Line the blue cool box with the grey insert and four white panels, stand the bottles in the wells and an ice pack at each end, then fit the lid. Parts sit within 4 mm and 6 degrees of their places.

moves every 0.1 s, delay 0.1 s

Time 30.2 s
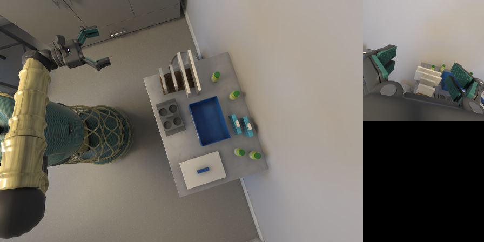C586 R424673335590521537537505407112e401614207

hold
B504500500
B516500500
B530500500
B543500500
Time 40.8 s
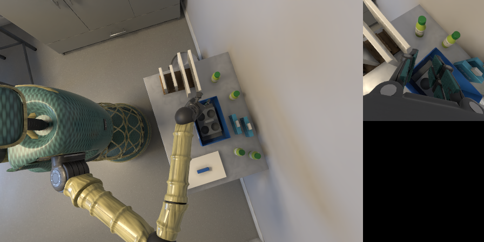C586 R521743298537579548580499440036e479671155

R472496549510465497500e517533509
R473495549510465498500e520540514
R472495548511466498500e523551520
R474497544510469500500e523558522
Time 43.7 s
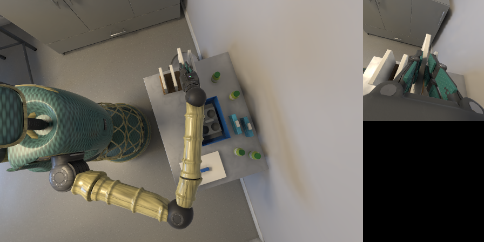C586 R501729332480561577597500525015e494704171

R515476447
R517490442500498500500
R517500441500498500500
R516507441500498501500
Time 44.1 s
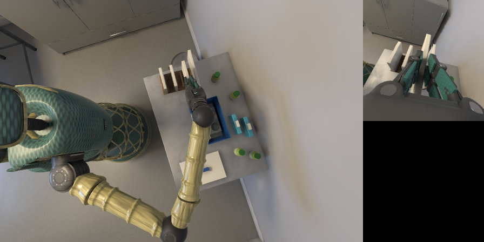C586 R507720310479561576596500527015e488704154

R516509441
R517510441500498500500
R516511443
R514509450
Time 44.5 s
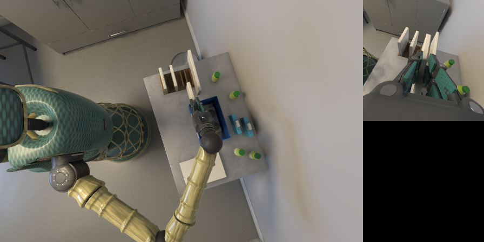C586 R514723284477560576596500529015e479711136

R512508459499499500500
R509506471
R506505481
R503503491
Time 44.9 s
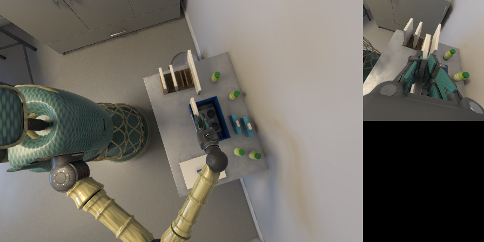C586 R518726268477561576596500530015e471715125

hold
hold
hold
hold
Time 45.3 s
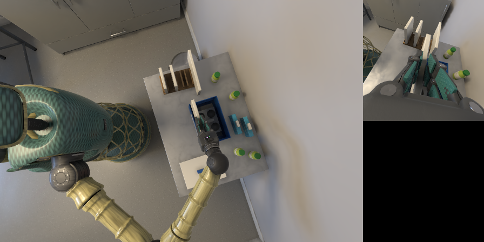C586 R519726267477561576595500530015e470715124

R499501500
R499503500
R499505500
R500506501500499501500
R500506501
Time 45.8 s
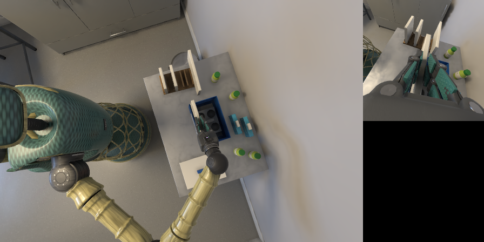C586 R518728267476561576595500530015e470716124

R499506501500500500500
R499505500
R499505500
R500505501
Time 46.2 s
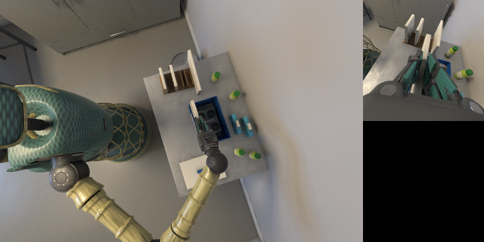C586 R518730267476561576595500530015e470717123

R500504501
R500502500
hold
hold
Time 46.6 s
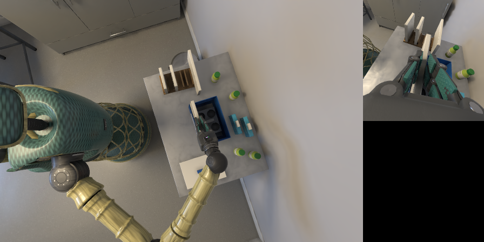C586 R518732267476561576595500530015e470718123

R499511501
R498522501
R498529500
R499530499
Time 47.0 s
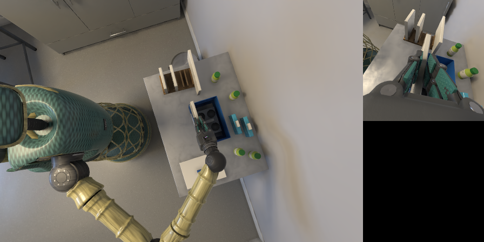C586 R518738267476561576595500530015e469720123

R499529500
R500526500
R500518500
R500513500
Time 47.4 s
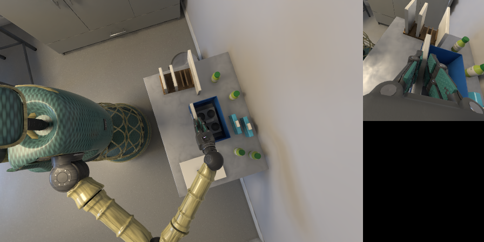C586 R518750267476561576595500530015e469725122

R499510501
R500509501
R500506500
hold
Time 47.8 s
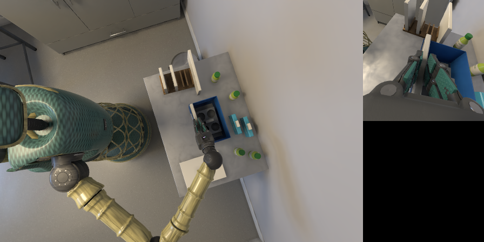C586 R518754267476561576595500530015e468727122

hold
R500502500
R500500500
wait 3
R500500500500500500511
hold
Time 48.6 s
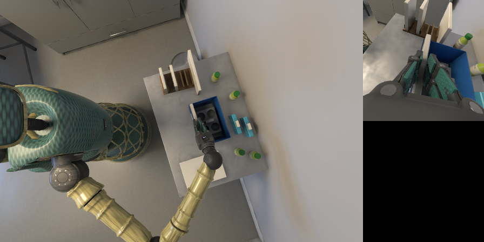C586 R518754267476561576595500530015e468727122

hold
hold
R500499501
R500490501
R499478504
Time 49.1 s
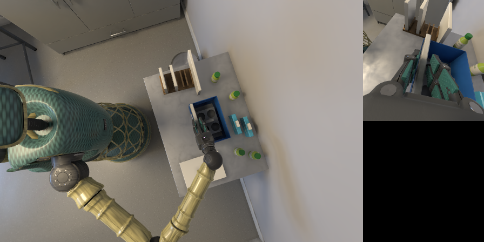C586 R518754267476561576595500530026e468726122

R498473522
R497477546500501500510
R497484563
R496489568501502500500
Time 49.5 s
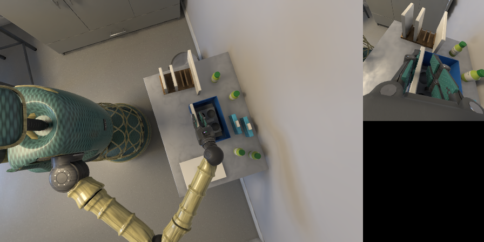C586 R517744280476561576596500530032e477720133

R496492568
R496494569501502500500
R497496570
R496498569501502499500
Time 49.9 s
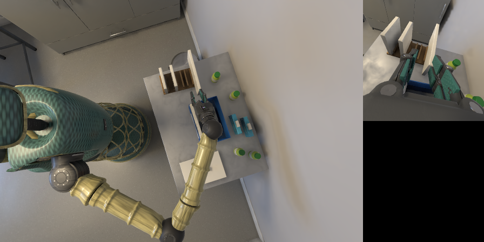C586 R516741305477560577596501528036e487717149

R496501562501502499500
R496504553501502500500
R498507539501502500500
R499509524
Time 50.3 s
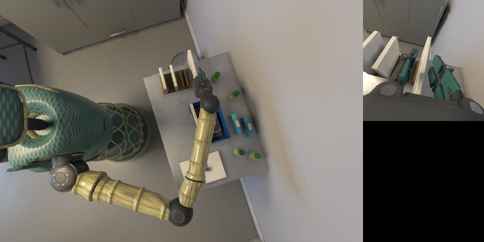C586 R515741331478560577596501527036e495714172

R500507510
R500503503
hold
hold
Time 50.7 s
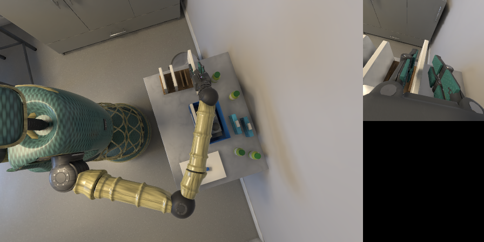C586 R515744338479559578597500526036e497715177

R499509503
R499518506
R499520507
R499515506500500500492
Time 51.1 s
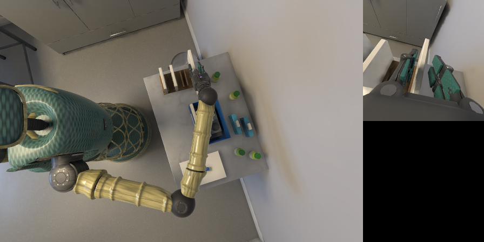C586 R514747339479559578597500525036e497717178

R499508504
R499503502500500500464
hold
hold
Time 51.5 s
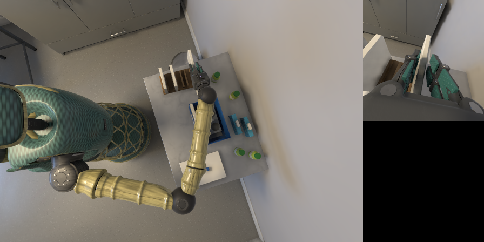C586 R514752341479559578597500526015e497719180

hold
R500498500
R500488500
R500475499
R501460497
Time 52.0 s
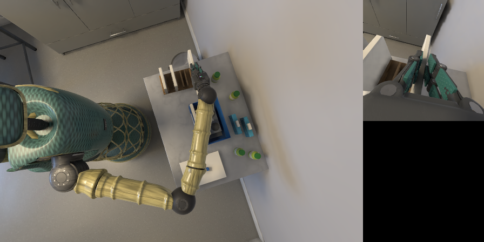C586 R514749341479559578597500526015e497717179

R503451494
R509448484
R516451473
R523463461501499500500
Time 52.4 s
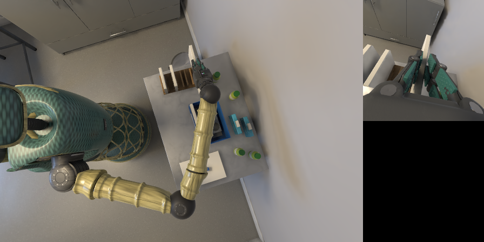C586 R517728336480559578597500525015e496707175

R527478453
R530491449500498501500
R531500447
R532507447500498500500
